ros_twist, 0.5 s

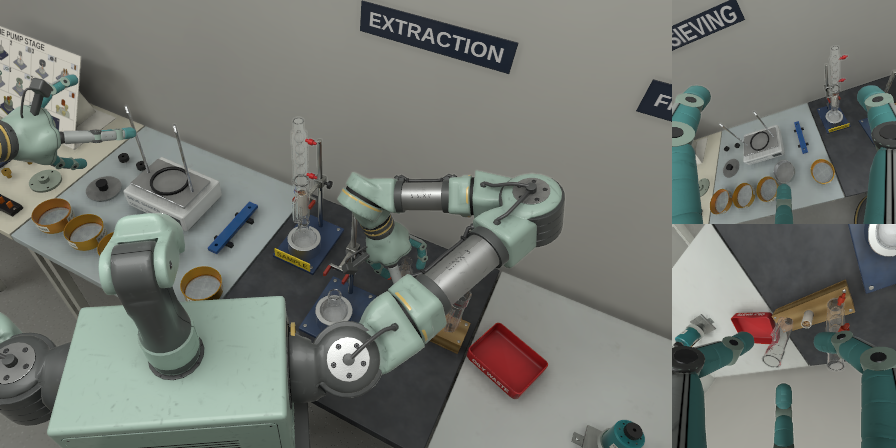R 320 -367 278, -11 -38 -92, 99 -6 -9, 65, tips 0 -41 147, 35 20 146, -35 20 147. L 442 181 596, 73 -52 -44, -49 -85 18, 142, tips 0 82 147, 71 -41 147, -71 -41 147. Base. Camera -303 -166 1177, 65 -6 -76, -8 -100 1

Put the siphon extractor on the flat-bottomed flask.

right_twist: {linear: {x: 0.013, y: -0.177, z: -0.058}, angular: {x: 0.15, y: -0.12, z: -0.68}}
right_gripper: {position: 0.065}
right_thumb: {thumb_x: 0.000, thumb_y: 0.000, thumb_z: 0.000}
right_index: {index_x: 0.000, index_y: 0.000, index_z: 0.000}
right_middle: {middle_x: 0.000, middle_y: 0.000, middle_z: 0.000}
left_twist: {linear: {x: 0.000, y: -0.001, z: 0.000}, angular: {x: 0.00, y: 0.00, z: 0.00}}
left_gripper: {position: 0.142}
left_thumb: {thumb_x: 0.000, thumb_y: 0.000, thumb_z: 0.000}
left_index: {index_x: 0.000, index_y: 0.000, index_z: 0.000}
left_middle: {middle_x: 0.000, middle_y: 0.000, middle_z: 0.000}
cmd_vel: {linear: {x: 0.000, y: 0.000}, angular: {z: 0.000}}
